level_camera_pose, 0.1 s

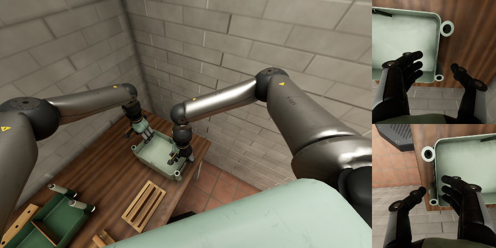R -15 671 304, -1 100 1, -86 -1 51, 32, tips 0 -25 145, 23 24 147, 0 24 147, -23 24 146. L -236 672 438, -1 100 0, -86 -1 50, 58, tips 0 44 145, 23 -31 147, 0 -32 147, -23 -32 147. Base. Camera 829, 0 79 61, 100 0 0
R496668326499600501414499551032t500500500i500500500m500500500r500500500 L441668360499600500414499550058t500500500i500500500m500500500r500500500 B500500500

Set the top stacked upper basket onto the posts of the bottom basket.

R496668326499600501414499550031r500499500 L441668360499600500414499550046t500491500i500505500m500505500r500505500
